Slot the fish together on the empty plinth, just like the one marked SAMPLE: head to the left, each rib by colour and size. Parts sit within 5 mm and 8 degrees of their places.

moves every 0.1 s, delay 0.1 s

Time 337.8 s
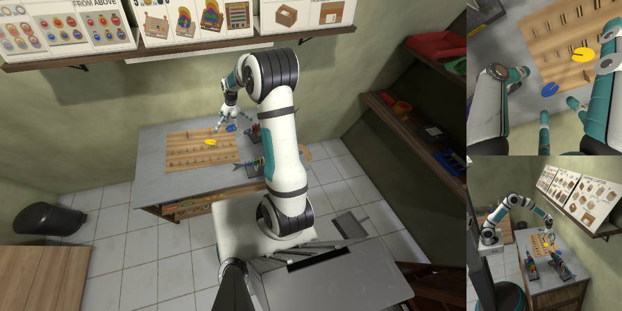C559 R497675411500600500475500597085t500449646i613463629m530541646r470541646l387463629e520552332 E486559

R501499499500545500500
R501499500500546500500
R501499499500546500500
R501499499501546500500
R501499499501545500500
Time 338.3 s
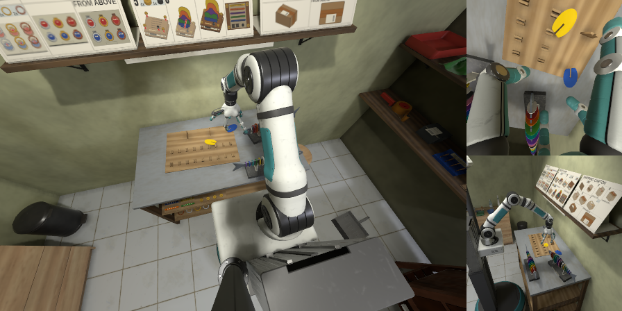C559 R497675411501600500559500581085t500449646i613463629m530541646r470541646l387463629e520552332 E486559

R502499499500545501500
R502499499500546501500
R501499500500546500500
R501499499500542500500
R501499499500526500500
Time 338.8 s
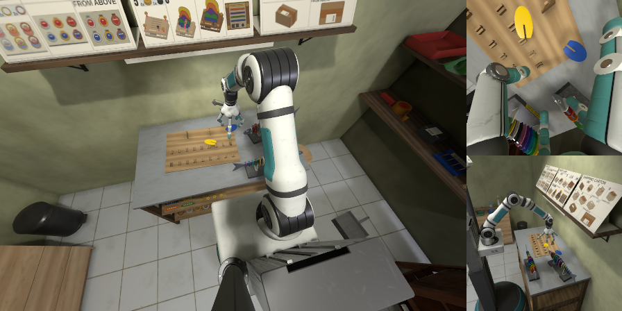C559 R497675411500600500600500509085t500449646i613463629m530541646r470541646l387463629e521552332 E486559

hold
hold
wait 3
R502499499
hold
hold
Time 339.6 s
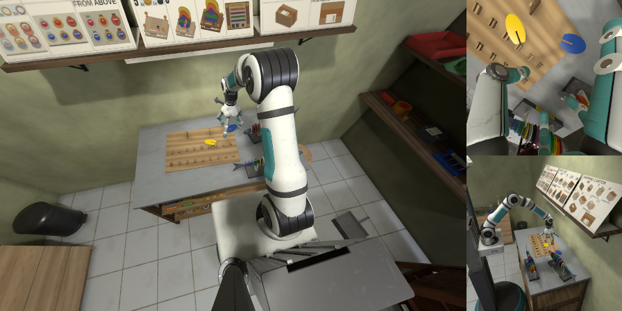C559 R497675411500600500600500501085t500449646i613463629m530541646r470541646l387463629e521552332 E486559

hold
B500504500
B500513500
B501527500
B502540500
B502550500
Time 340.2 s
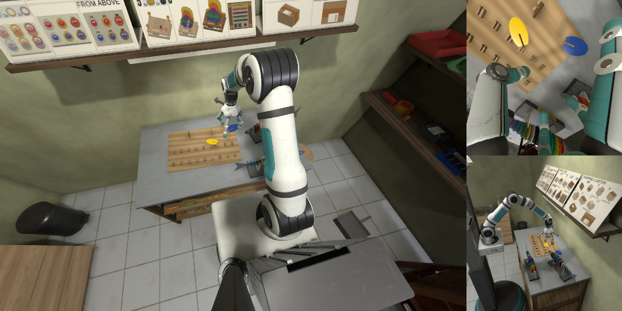C559 R496675411500600499600500501085t500449646i613463629m530541646r470541646l387463629e516553332 E486559

B502555500
B502556500
B502553500
B502547500
R503499500 B501537500
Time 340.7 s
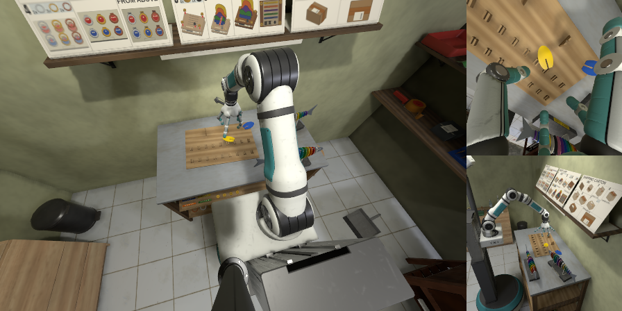C559 R497675412500600500600500501085t500449646i613463629m530541646r470541646l387463629e519552332 E486559

B501524501
B500510501
hold
hold
hold
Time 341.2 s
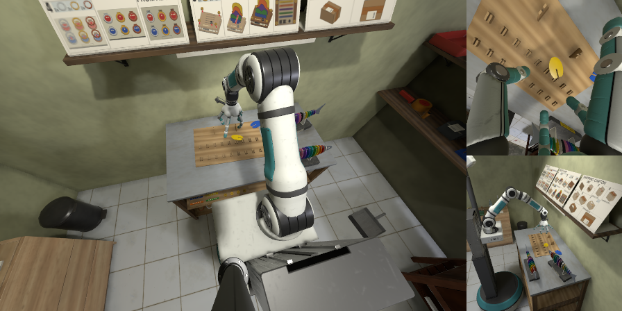C559 R498675412500600500600500501085t500449646i613463629m530541646r470541646l387463629e521552333 E486559

hold
hold
hold
hold
R503508500501500500500
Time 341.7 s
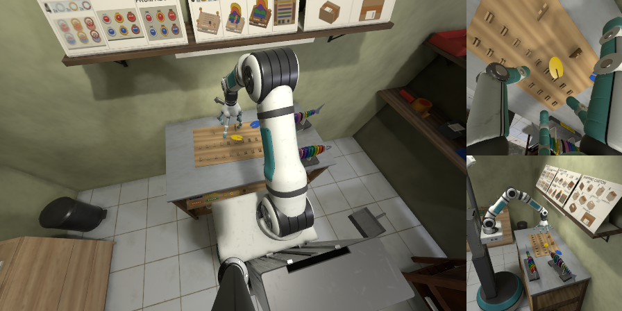C559 R497675412500600500600500501085t500449646i613463629m530541646r470541646l387463629e521552333 E486559

R504518502502500500500
R505529503502500501500
R506536504503500501500
R507540505504500501500
R507541504505500501500
